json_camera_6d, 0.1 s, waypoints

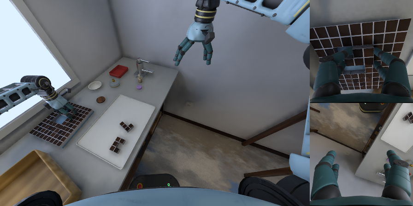R 156 -182 442, 0 63 78, -100 4 -3, 112, tips 19 -66 131, 19 66 131, -19 66 131, -19 -66 131. L -511 57 620, -1 65 76, 91 32 -26, 42, tips 19 33 130, 19 -25 130, -19 -45 131, -19 36 131. Base. Camera 1367, 0 -63 -78
{"right": {"position": [0.156, -0.182, 0.442], "rotation": [0.054, 0.779, -0.625, -0.999, 0.042, -0.033], "gripper": 0.112, "thumb": [0.019, -0.066, 0.131], "index": [0.019, 0.066, 0.131], "middle": [-0.019, 0.066, 0.131], "ring": [-0.019, -0.066, 0.131]}, "left": {"position": [-0.511, 0.057, 0.620], "rotation": [0.416, -0.690, 0.592, 0.909, 0.324, -0.261], "gripper": 0.042, "thumb": [0.019, 0.033, 0.130], "index": [0.019, -0.025, 0.130], "middle": [-0.019, -0.045, 0.131], "ring": [-0.019, 0.036, 0.131]}, "base": [0.000, 0.000, 0.000]}

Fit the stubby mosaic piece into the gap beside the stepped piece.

{"right": {"position": [0.157, -0.182, 0.443], "rotation": [0.054, 0.779, -0.624, -0.999, 0.042, -0.034], "gripper": 0.112, "thumb": [0.019, -0.066, 0.131], "index": [0.019, 0.066, 0.131], "middle": [-0.019, 0.066, 0.131], "ring": [-0.019, -0.066, 0.131]}, "left": {"position": [-0.511, 0.058, 0.621], "rotation": [0.406, -0.696, 0.592, 0.914, 0.315, -0.257], "gripper": 0.027, "thumb": [0.019, 0.031, 0.130], "index": [0.019, -0.022, 0.129], "middle": [-0.019, -0.038, 0.131], "ring": [-0.019, 0.032, 0.131]}, "base": [0.000, 0.000, 0.000]}
